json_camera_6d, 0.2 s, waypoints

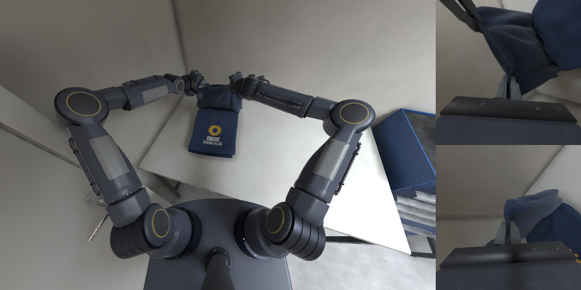R 76 -310 745, -21 -44 87, 43 76 49, 7. L -72 -322 759, 48 -35 81, -55 60 58, 6. Base. Head 0 57. Camera 1587, 0 -54 -84
{"right": {"position": [0.076, -0.310, 0.745], "rotation": [0.879, -0.476, -0.023, 0.425, 0.764, 0.486], "gripper": 0.007}, "left": {"position": [-0.072, -0.322, 0.759], "rotation": [0.687, 0.720, -0.094, -0.548, 0.599, 0.584], "gripper": 0.006}, "base": [0.000, 0.000, 0.000], "head": [0.000, 0.999]}

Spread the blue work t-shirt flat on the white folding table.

{"right": {"position": [0.074, -0.301, 0.741], "rotation": [0.891, -0.453, 0.006, 0.392, 0.779, 0.490], "gripper": 0.008}, "left": {"position": [-0.072, -0.313, 0.754], "rotation": [0.709, 0.695, -0.120, -0.521, 0.631, 0.575], "gripper": 0.007}, "base": [0.001, 0.000, -0.001], "head": [0.000, 0.999]}
